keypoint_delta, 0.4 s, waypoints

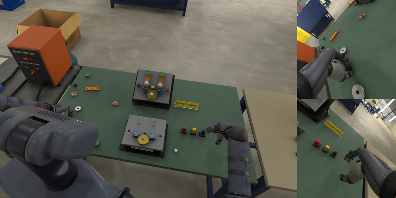R 377 805 481, 0 100 0, 21 0 98, 48, tips 15 15 124, 24 78 126, 6 78 125, -10 40 65, -21 39 59. L -452 919 660, 1 100 0, -41 0 -91, 20, tips 15 -28 125, 24 -64 126, 6 -63 126, -10 -40 66, -22 -39 60. Base. Camera 938, 3 74 67, 100 -4 0

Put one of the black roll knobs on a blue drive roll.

R499499500500501496502500504t500499500i499500499m500500500r500500500l501500499 L506493500507501517493501485t502484495i499508497m500507497r500500496l502500496 B500500500
